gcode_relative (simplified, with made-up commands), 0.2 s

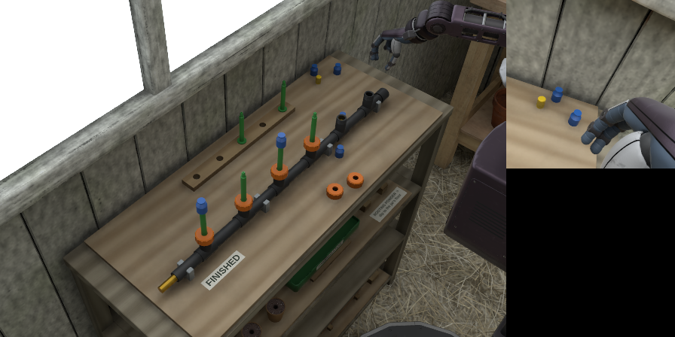R 526 -344 1000, 8 28 -96, 96 -27 -1, 37, tips 13 14 104, 20 64 105, 5 64 106, -9 34 55, -18 33 50. Base. Camera -67 816 1960, 45 -50 -74, -74 -67 1

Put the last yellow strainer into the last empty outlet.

G91 G1 X25.5 Y13.2 Z-7.3 A-3.0 B0.9 C6.6 S37.6
